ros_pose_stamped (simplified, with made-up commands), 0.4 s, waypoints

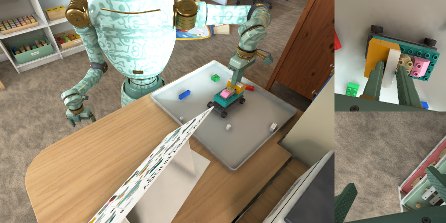R 372 -294 559, 0 0 -100, 0 100 0, 110. L 400 449 912, 0 1 -100, 67 -74 0, 22. Base. Camera 1057 169 1440, -67 0 -74, -2 100 1
right_pose: {position: {x: 0.3720, y: -0.2937, z: 0.5585}, orientation: {x: 0.000, y: -1.000, z: 0.000, w: 0.000}}
right_gripper: {position: 0.1100}
left_pose: {position: {x: 0.3997, y: 0.4489, z: 0.9120}, orientation: {x: -0.934, y: -0.357, z: -0.003, w: 0.002}}
left_gripper: {position: 0.0218}
base: {forward: 0.0000, left: 0.0000, turn_left: 0.000}

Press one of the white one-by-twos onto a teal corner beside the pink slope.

right_pose: {position: {x: 0.3716, y: -0.2939, z: 0.5584}, orientation: {x: 0.000, y: -1.000, z: 0.000, w: 0.000}}
left_pose: {position: {x: 0.4000, y: 0.4482, z: 0.9184}, orientation: {x: -0.935, y: -0.355, z: -0.001, w: -0.001}}
left_gripper: {position: 0.0297}
